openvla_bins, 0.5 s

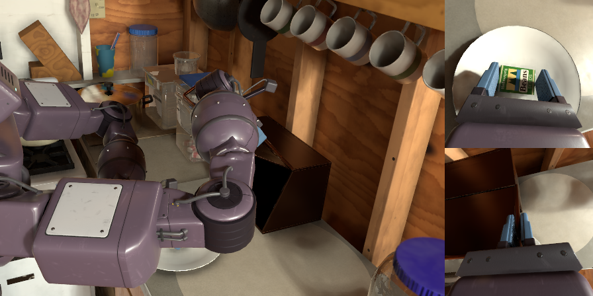R 79 -24 1131, 54 58 60, 43 43 -80, 10. L -115 218 1229, 74 52 42, 19 44 -88, 69. Camera 778, 6 -89 -44

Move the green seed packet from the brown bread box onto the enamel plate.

128 128 128 128 128 128 24 128 131 129 128 128 128 181
